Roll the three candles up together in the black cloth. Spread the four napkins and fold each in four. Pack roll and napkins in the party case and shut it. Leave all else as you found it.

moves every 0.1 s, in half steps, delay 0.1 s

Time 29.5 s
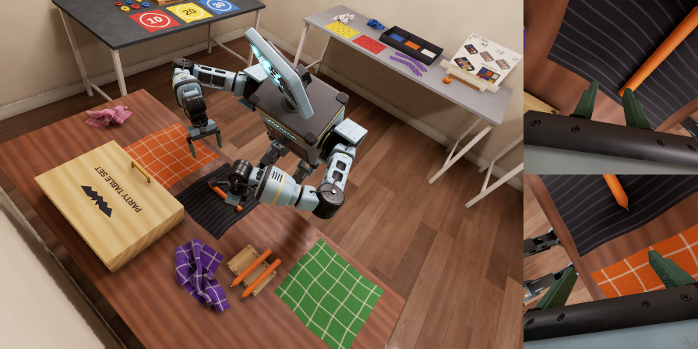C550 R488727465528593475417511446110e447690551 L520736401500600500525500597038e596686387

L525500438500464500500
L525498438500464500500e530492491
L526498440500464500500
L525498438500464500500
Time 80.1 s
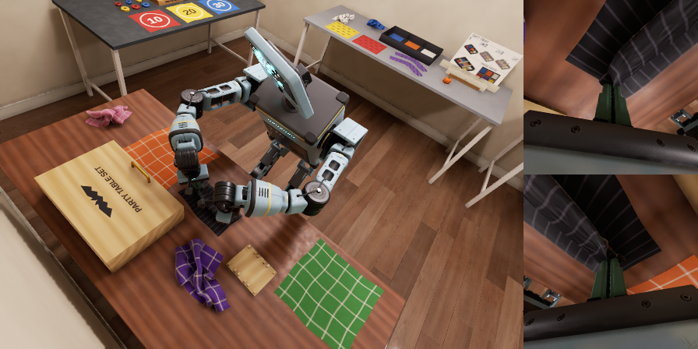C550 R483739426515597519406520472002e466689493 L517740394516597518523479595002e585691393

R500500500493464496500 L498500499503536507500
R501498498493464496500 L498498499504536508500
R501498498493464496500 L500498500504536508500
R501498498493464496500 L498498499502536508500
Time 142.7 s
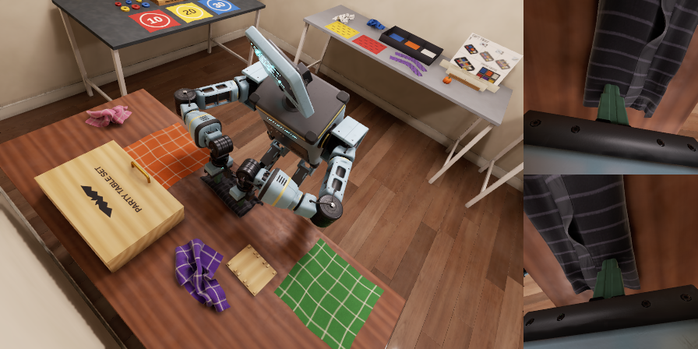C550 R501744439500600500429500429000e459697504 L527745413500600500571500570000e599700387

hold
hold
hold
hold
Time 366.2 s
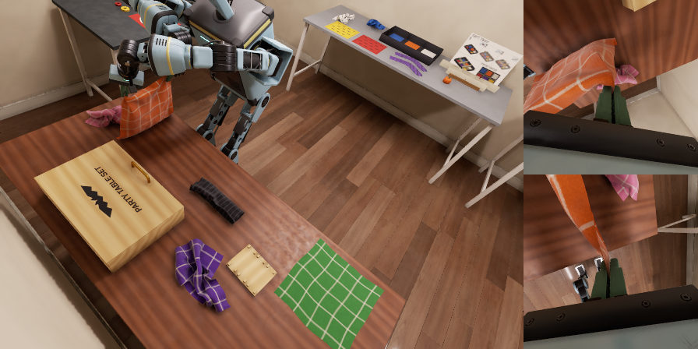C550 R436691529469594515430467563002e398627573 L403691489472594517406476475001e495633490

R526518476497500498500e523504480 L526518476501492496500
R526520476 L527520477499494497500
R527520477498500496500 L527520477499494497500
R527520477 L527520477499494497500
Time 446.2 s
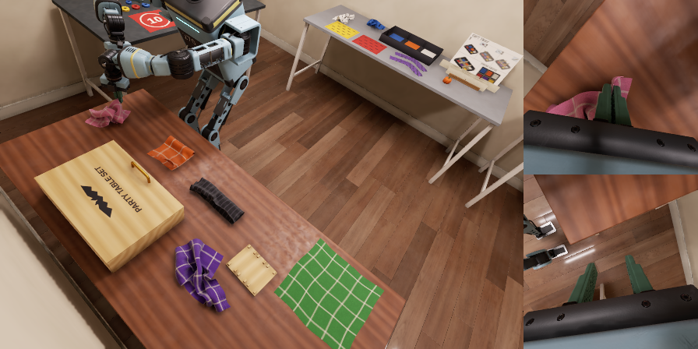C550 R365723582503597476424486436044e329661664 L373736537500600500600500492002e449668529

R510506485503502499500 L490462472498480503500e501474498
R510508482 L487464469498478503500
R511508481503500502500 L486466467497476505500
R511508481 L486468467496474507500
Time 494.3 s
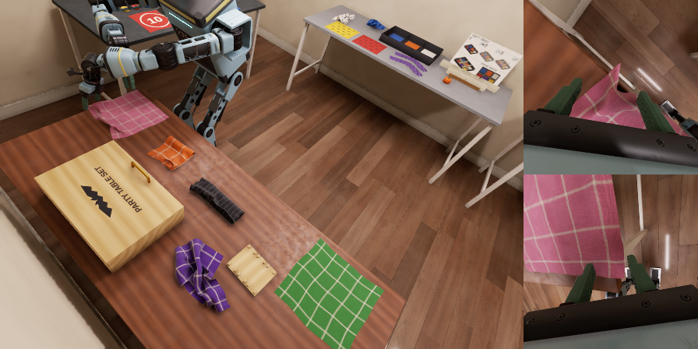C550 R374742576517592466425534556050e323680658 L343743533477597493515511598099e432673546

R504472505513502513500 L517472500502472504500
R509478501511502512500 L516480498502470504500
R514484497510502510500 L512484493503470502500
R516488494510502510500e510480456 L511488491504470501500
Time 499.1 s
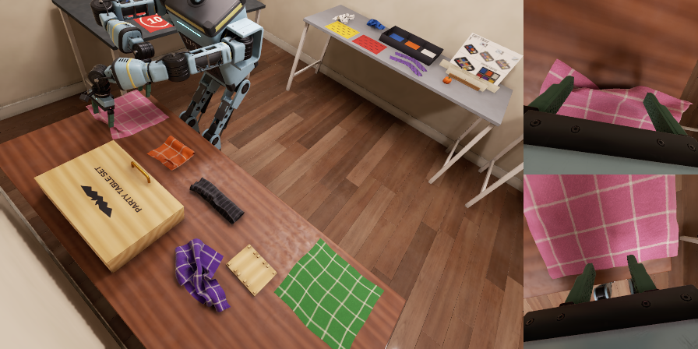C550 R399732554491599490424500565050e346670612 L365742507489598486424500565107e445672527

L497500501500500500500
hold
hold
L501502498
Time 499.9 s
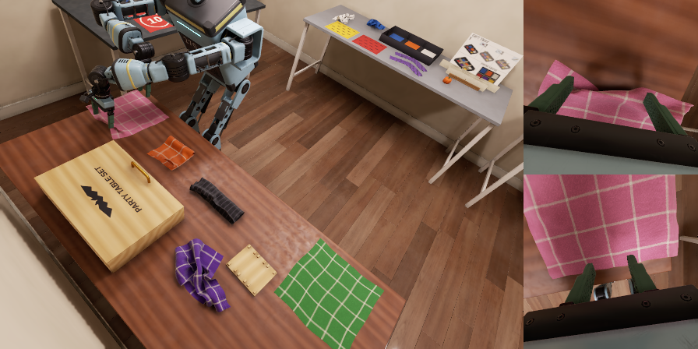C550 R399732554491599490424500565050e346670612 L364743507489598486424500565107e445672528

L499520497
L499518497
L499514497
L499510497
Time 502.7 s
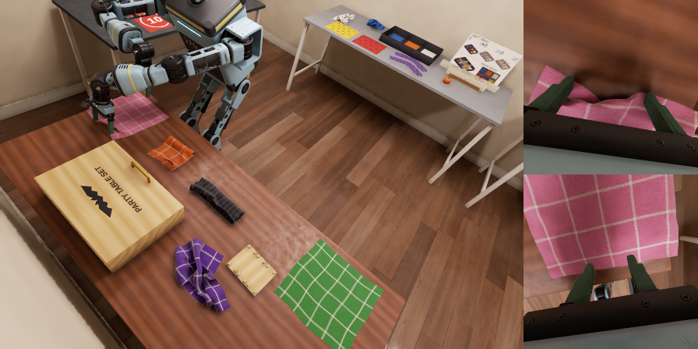C550 R399732554491599490424500565050e346670612 L363750504487598484423500564107e442678533

L489500488494500505500
L489500488496500507500
L489500488496500507500
L489500488494500505500
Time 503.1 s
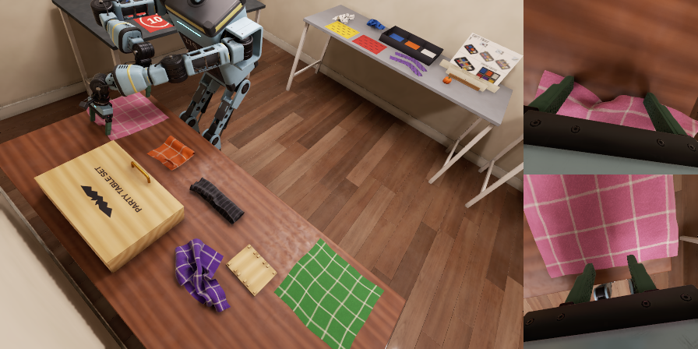C550 R399732554491599490424500565050e346670612 L361750502483597480423500564107e442678534

L489500488493500507500
L489498488494500505500
hold
L496500499499502502500
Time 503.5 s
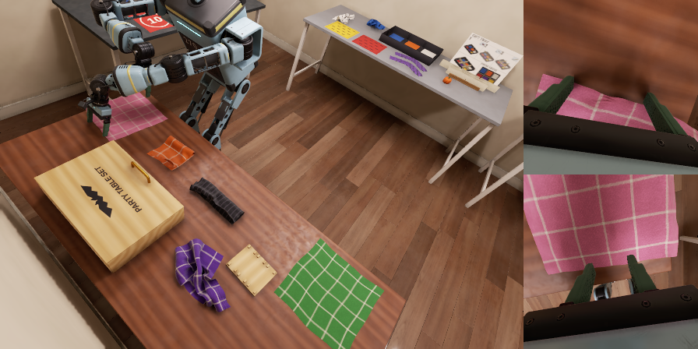C550 R399732554491599490424500565050e346670612 L358750499480595476423500564107e441679536

hold
hold
hold
R501500498500496500490 L503496499500502500460
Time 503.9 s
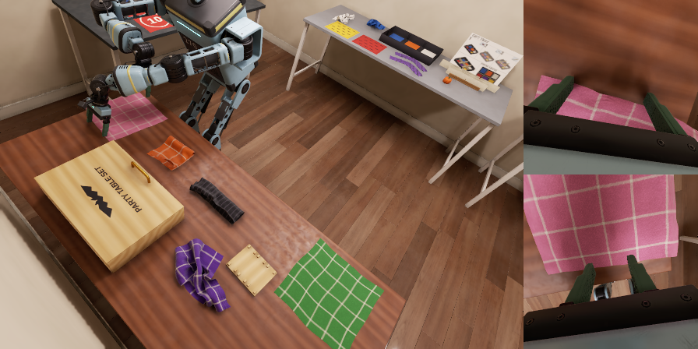C550 R399732554491599490424500565050e346670612 L358750499479595476424499565107e441679535

R504500498502492501500 L504492501499506497460
R508502496503486499500 L509488501499510494460
R509502494503480499500 L512484503500516493460
R511502491504474501500 L514478500500520493469
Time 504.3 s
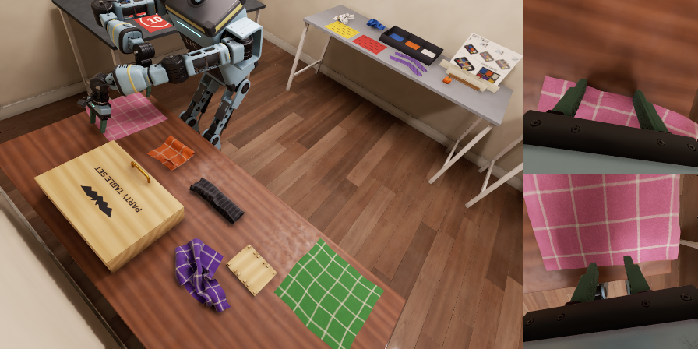C550 R400732554492599490419499559040e347670611 L360748499480595476427502569064e443677533

R514504490506470502500 L514478500500524493500
R515506488507470500500 L514484500500528493500
R515506486506470499500 L516488498500530493500
R513506485506472499500 L512492496501532496500
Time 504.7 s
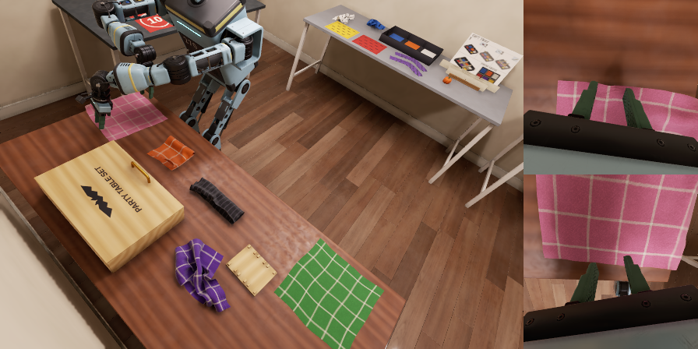C550 R403733551494600493407497537040e350670607 L363743499481596481445506583040e447673525

R516506484506474499500 L511498495501532496500
R517508482504474501500 L512500493501532496500
R517508482504474501500e520496477 L511500495501534496500
R516508484506474502500 L512500493501534498500
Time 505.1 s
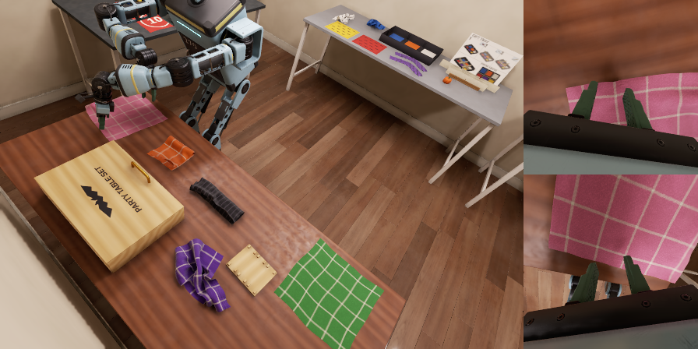C550 R407735547495600496402496517040e354670603 L366743498480597486467507594040e450673522

R514506483506474502500 L512500493501532498500
R514506483506474499500 L514500493501532496500
R514506483506474499500 L512500493501534496500e506496492
R516508484506474499500 L511500495501534496500e506496495
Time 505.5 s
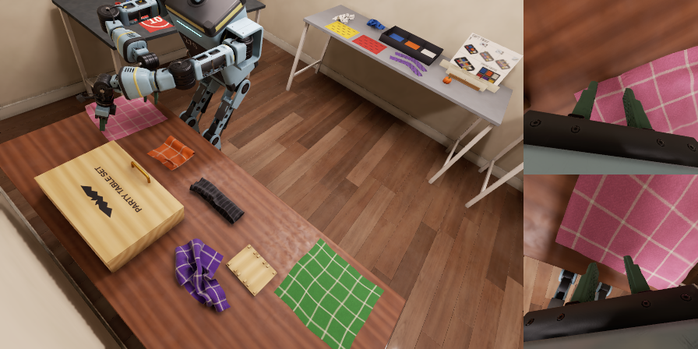C550 R409736544495600499400495500040e357670600 L368743497479597491488506599040e453674519

R514506483506474502500 L512498493501532496500e505500496
R515506481506474502500 L513498495502532497500e506502495
R517508482504474501500 L514502493502532497500e505502496
R516508484506474499500 L513500492499534497500
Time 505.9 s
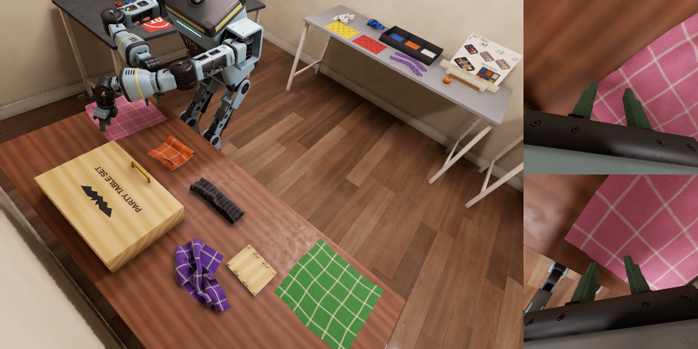C550 R413738540494600503402495480040e362671595 L371743496481598498513505599040e454673518

R514506483506474499500 L512500493499534497500
R514506483504474501500 L513500495502534497500
R514506483504474501500 L512500493502532497500
R514508483506474502500 L512500493499532497500
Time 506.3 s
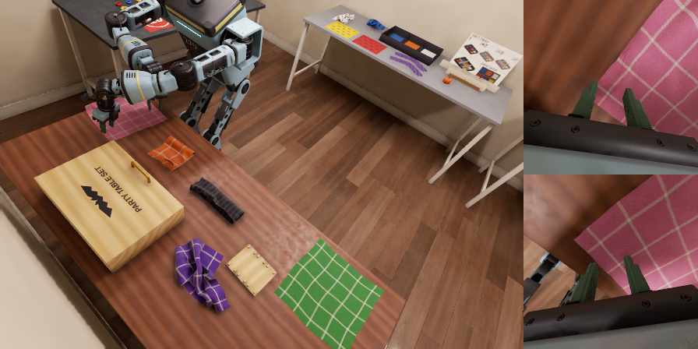C550 R417739536494600506409497458040e369672590 L374743494483599504541503591040e454674518

R514508483506474502500 L513500495499534497500
R515506481504474501500 L514500493501534496500
R515506481506474499500 L512500493501532496500
R513512485506476499500e527500485 L511506495501528496500
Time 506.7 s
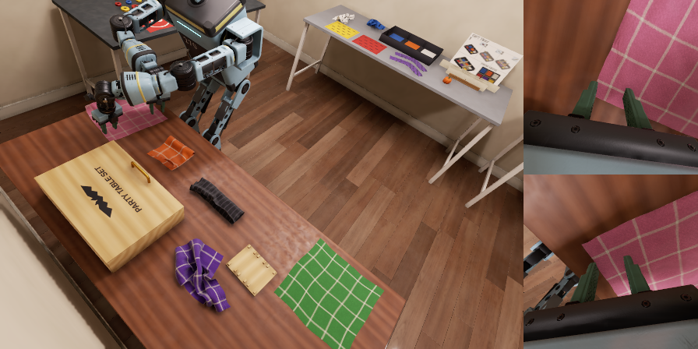C550 R420741532492599509419499441040e375673587 L376743492487599508562502578040e453675519

R511518488504480501500 L512512493499524497500
R508518491502486501500 L508516496501518498500
R506520495502492501500 L506516495500512500500
R502518497500496500500 L504516498
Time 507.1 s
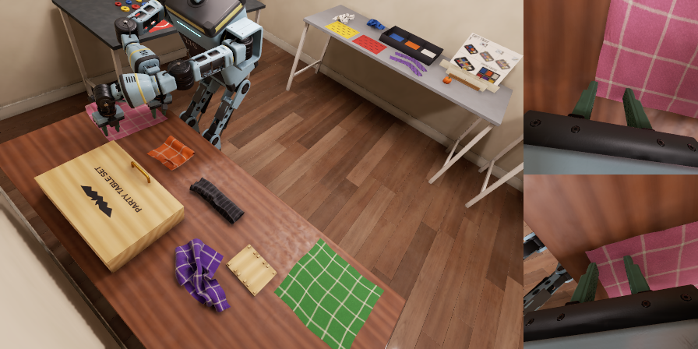C550 R422745531491599511426500432040e380675584 L378746492490599510573500569040e451677522

R499514497 L502514497
hold
L499502502
hold
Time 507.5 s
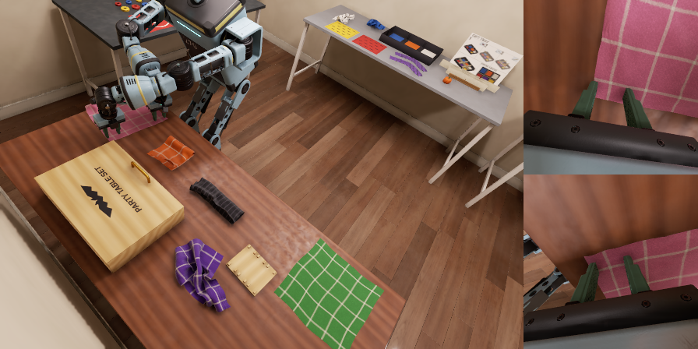C550 R422747530491599510427500432040e380676584 L379748491490599510573500568040e450678523

hold
R500502500 L500502500
L499504502
R500504500 L501506503
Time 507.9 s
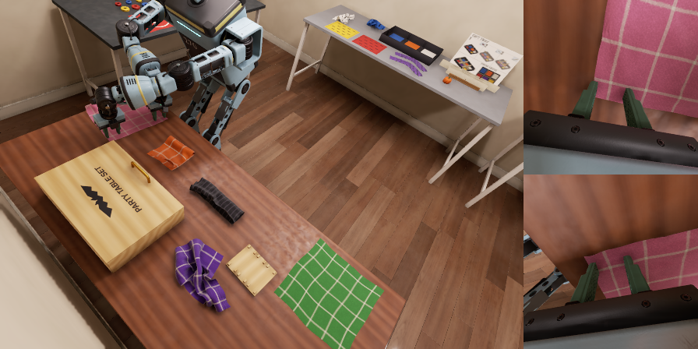C550 R422747530491599510427500432040e380676584 L379748491490599510573501568040e450678523

R500506500 L501506503499500497500
R499506502 L502506501
R499506502 L499506502
L500504500
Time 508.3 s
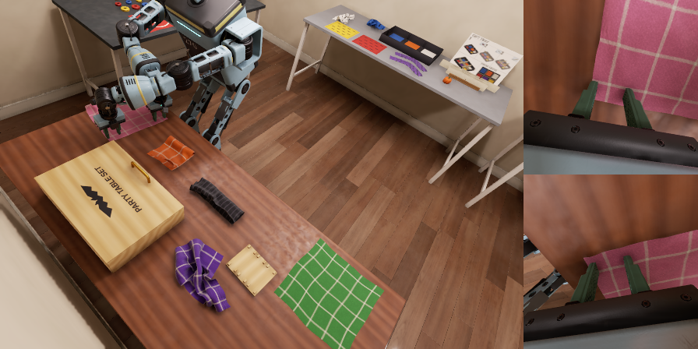C550 R422748530491599510427500432040e380676584 L379749492491599510573500568040e449678524

R500504500 L499502502
R500502500 L500502500e498494503
hold
hold
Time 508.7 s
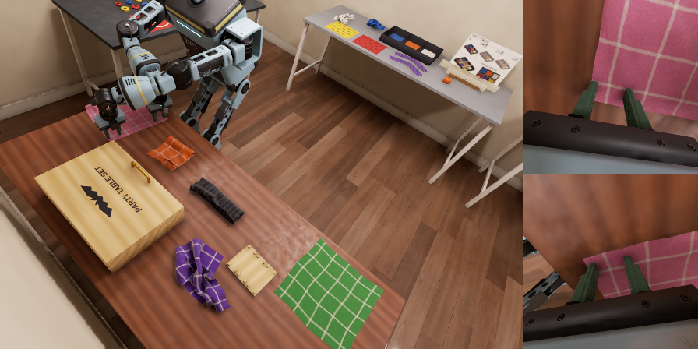C550 R422748530491599510427500432040e380677585 L379750492491599510573500568040e448678525

hold
hold
R500502500 L500502500
R500506500 L500506500
R499508502 L500508500
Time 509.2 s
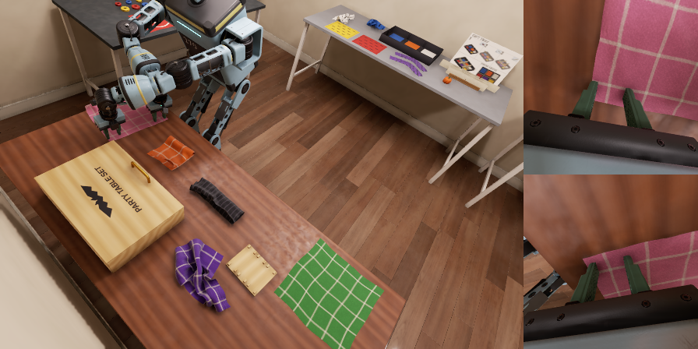C550 R422749530491599510427500432040e380677585 L379750492491599510573500568040e448678526

L499506502
L499508502
R500506500
R500504500 L496510509
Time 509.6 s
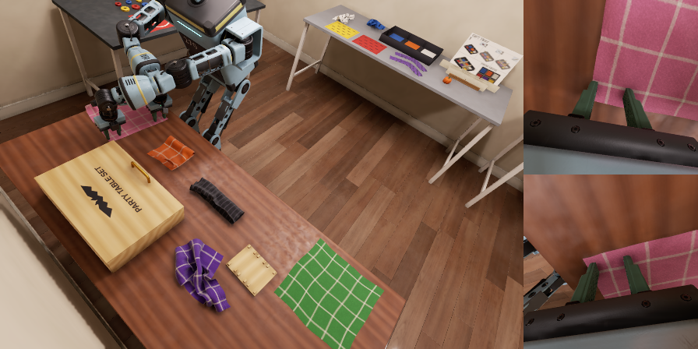C550 R422749531491599510427500432039e380677585 L379750491491599509573500569040e447679527

R501502498 L497512512
hold
hold
hold
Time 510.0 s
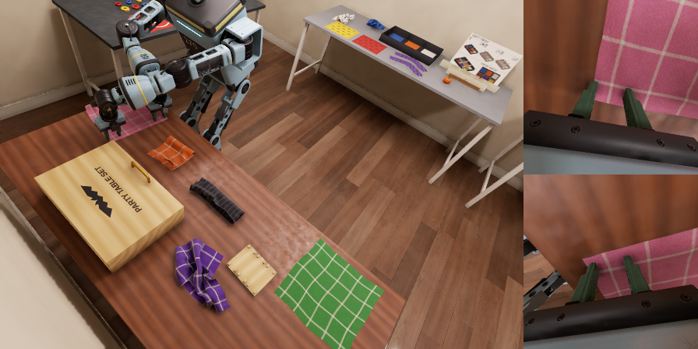C550 R421749531491599511426501432040e380677585 L379750490490599509572501569040e447679527

R502498494499500502497 L497512515503504499497
R501496491 L497516515503504499497
R500494490499498502497 L501516513501502498497
R500492490500498500497 L500516517
R497494491498500499497 L502516511501500498497
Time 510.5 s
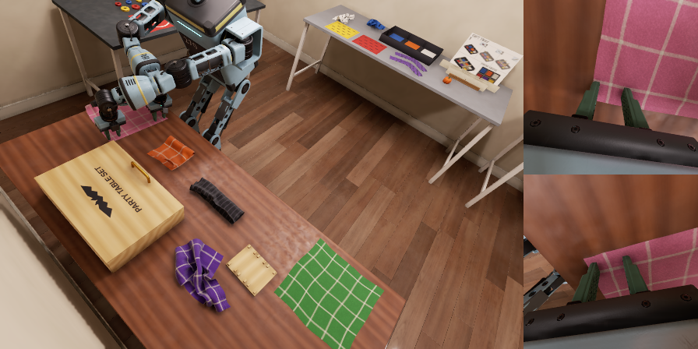C550 R421749531490599511427500432036e380677585 L379751491491599509573500568034e447679526

R496502495500500500497 L503516507
R495504497500500500497 L503512507502500501497
R497502498500500500497 L504510505
R497500498500500500497 L505510503502500501497
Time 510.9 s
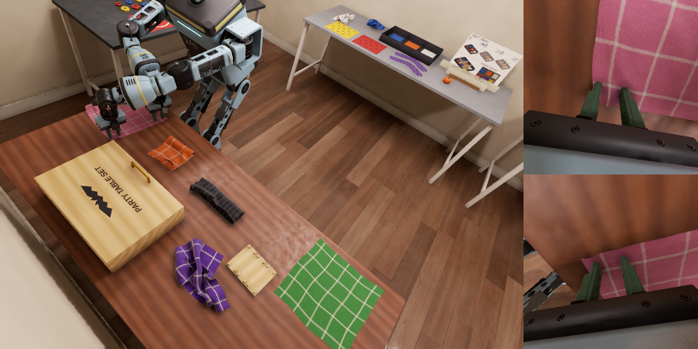C550 R421748530491599510427500432028e381677585 L380751493491599510573500568027e451678522

R498500496500500500497 L504508505500500500500
R496500495500500500497 L505508503500500500497
R497500498500500500497 L505508503
R497500498500500500497 L505508503500500500497
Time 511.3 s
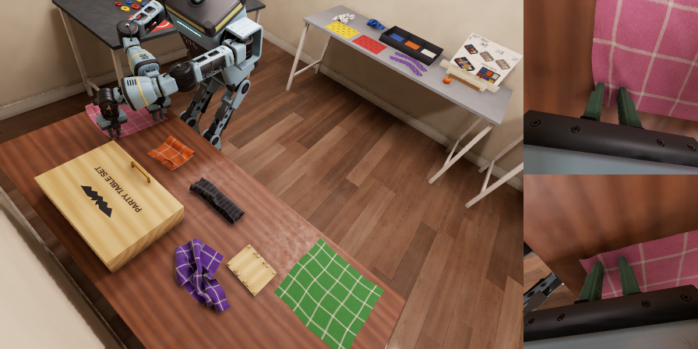C550 R420748529491599510427500432022e381677584 L380751493491599510573500568021e453678520

R496500495500500500497 L504508505
R496500495500500500497 L505508503500500500497
R497500498500500500497 L505508503
R497502498500500500497 L503508502500500500497
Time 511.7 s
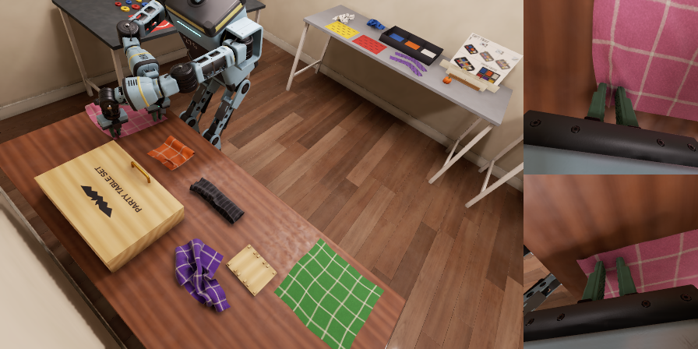C550 R419748528491599510427500432018e381677584 L381751494491599510573500568015e455677518

R497502498500500500497 L505506503
R498500496500500500497 L505508503500500500497
R498500496500500500497
R497500498500500500497 L503508502501500498497
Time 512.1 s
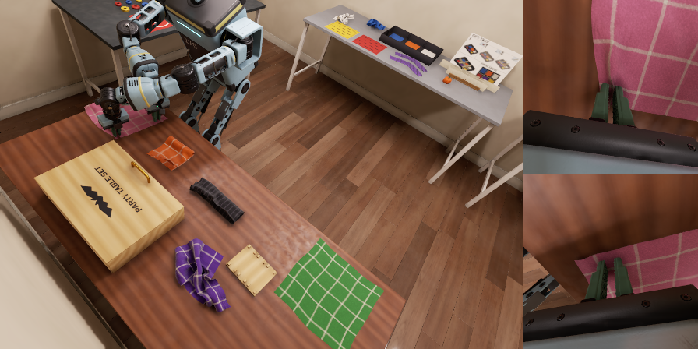C550 R419748528491599510427500432010e381677584 L382751495491599509573500568007e456677517

R498500499500500500497
hold
R501500498500500500497
L502508501500500500497
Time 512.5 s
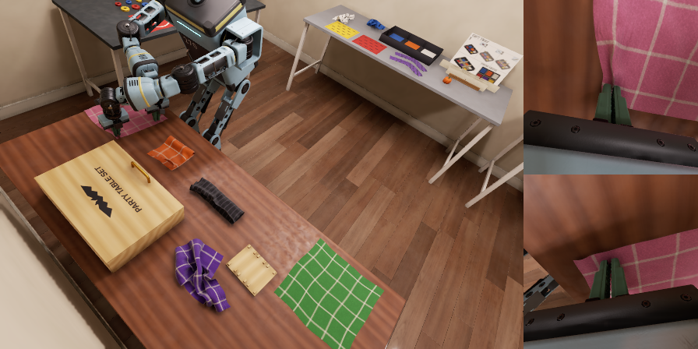C550 R419748528491599510427500432004e381677584 L382751495491599510573500568002e456677517

R500502500
hold
L502508501500500500506
L502508501500500500490
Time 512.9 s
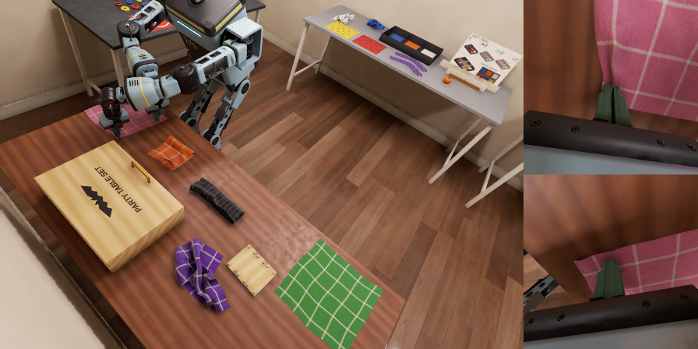C550 R419748528491599510427500432000e381677584 L382751495491599510573500568002e457677516

hold
hold
hold
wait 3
R500500500500500500540
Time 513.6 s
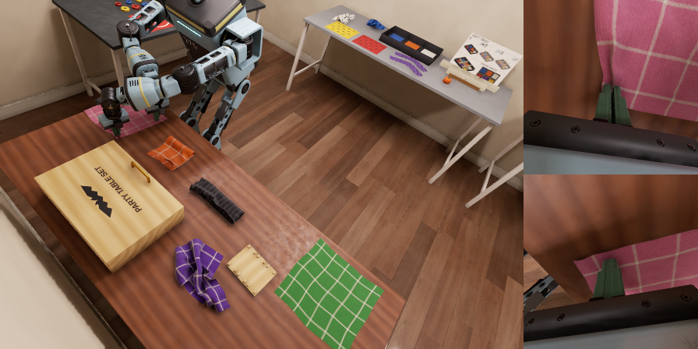C550 R419748528491599510427500432000e381677584 L382751495491599509573500568002e457677516

R500498500
R502498501
R502496504
R504496505
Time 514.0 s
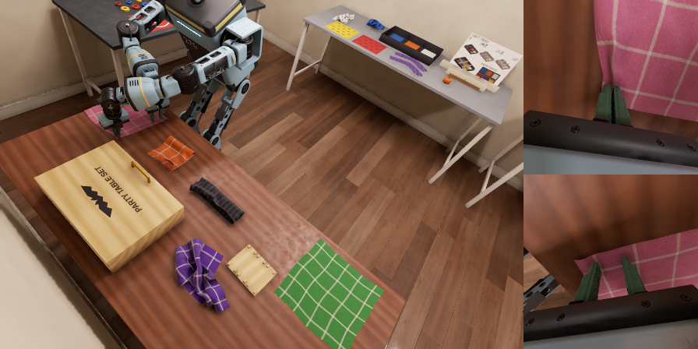C550 R419747528491599510427500432040e381676584 L382751495491599509573500568002e457677516

R505496506
R505498506
R505500506
R505502506
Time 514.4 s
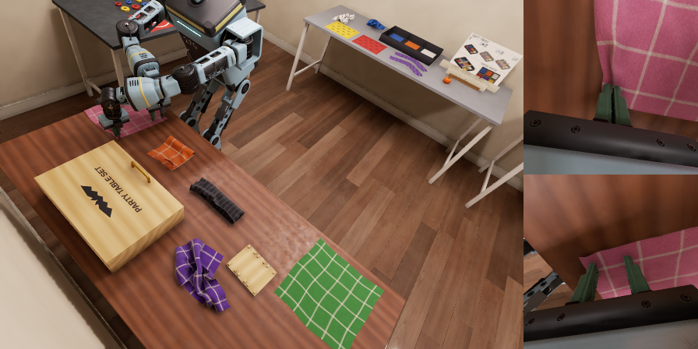C550 R420747529491599510427500432040e380676585 L382751495491599509573500568002e457677516

R505502506
R505502503
R505502503
hold
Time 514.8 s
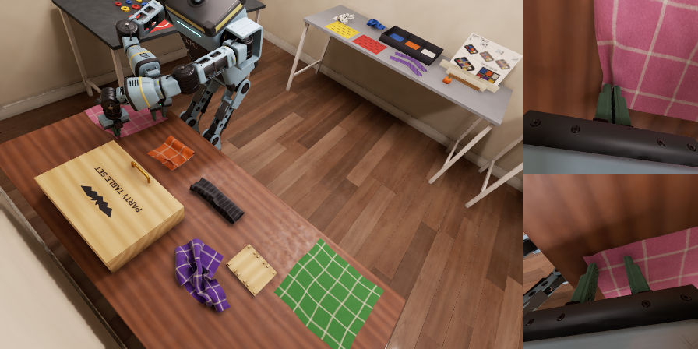C550 R421747530491599510427500432040e380676585 L382751495491599509573500568002e457677516

R502500501
hold
R500500500
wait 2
R500502500
R500504500
R500504500
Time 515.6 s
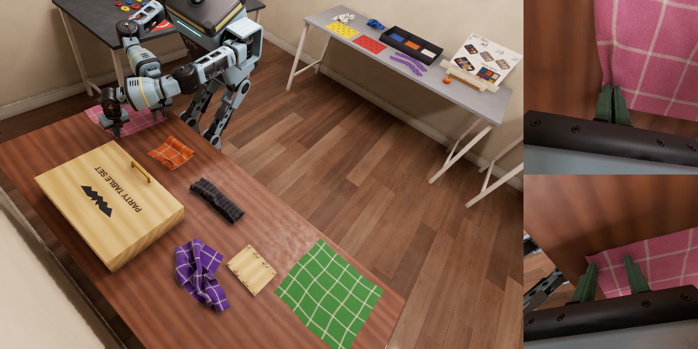C550 R422747531491599510427500432040e380677585 L382751495491599509573500568002e457677516

R500504500
R500504500500502500500
R500506500
hold
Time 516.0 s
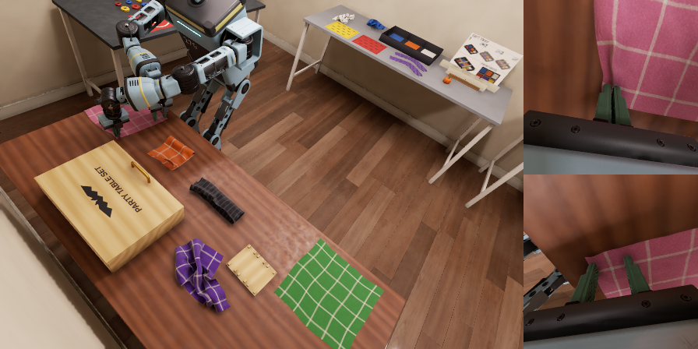C550 R422748531491599510426500433040e380677585 L382751495491599509573500568002e457677516

R501504498
R501504498
R500506500
R500500500 L500500500
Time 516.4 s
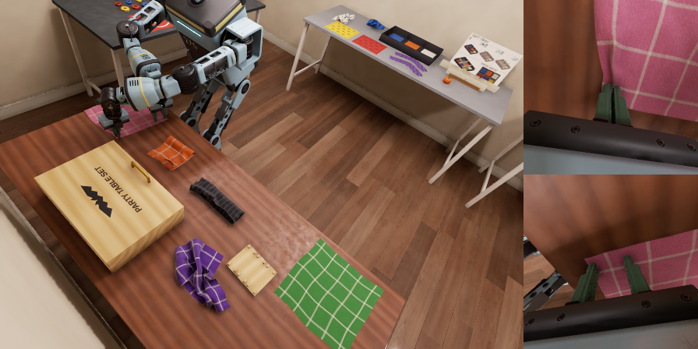C550 R422749531491599510426500433040e380677585 L382751495491599509573500568002e457677516

hold
hold
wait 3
R498502499
R498504499
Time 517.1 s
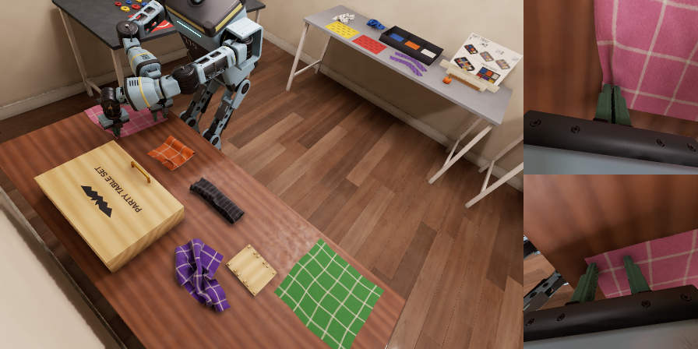C550 R422749531491599510426500433040e380677585 L382750495491599510573500568002e457677516

R499506502
R499508502
hold
R499506502
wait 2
R497506501499500502497
hold
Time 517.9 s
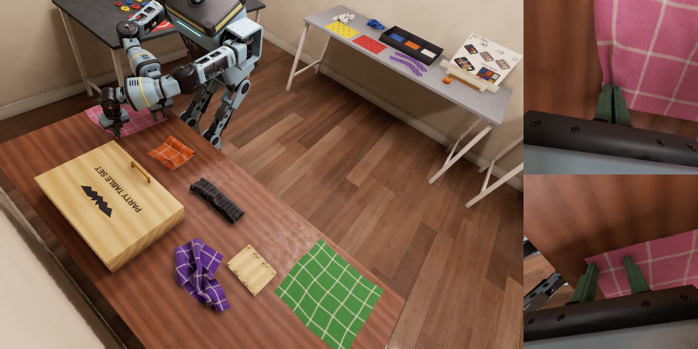C550 R422749531491599510426500433040e380678585 L382750495491599510573500568002e457677516

R497506498502500501497
R495506497
R495506497499500502497
R495506497
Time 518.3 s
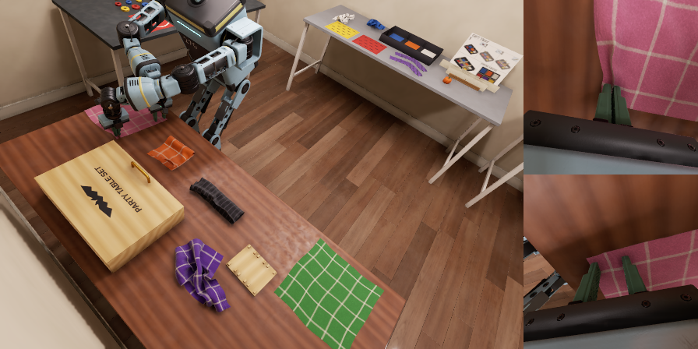C550 R422749530491599511426501433034e381678585 L382750495491599510573500568002e457677516

R494506498500500500497
R495506497
R495506497500500500497
R495506497
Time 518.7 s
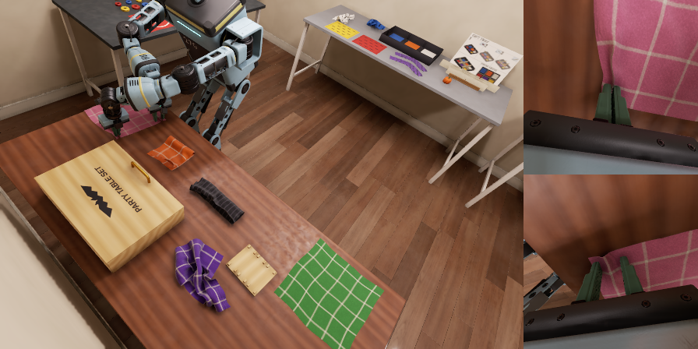C550 R421749530491599510426500433026e380678585 L382750495491599510573500568002e457677516

R494506498501500503497
R494506498
R495506497500500500497
R495506497500500500500
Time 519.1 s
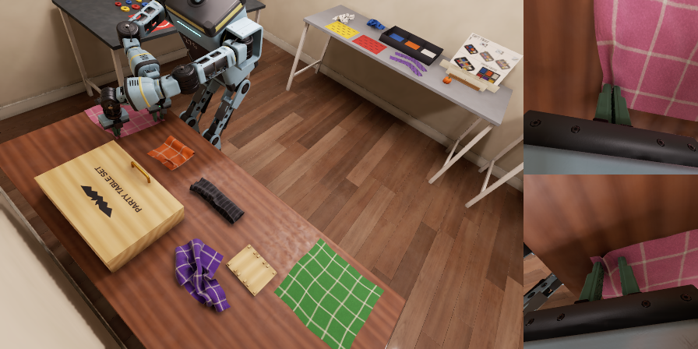C550 R420749529491599510426500432021e381678585 L382750495491599510573500568002e457677516

R495506497499500502497
hold
R496506499500500500497
R494506498
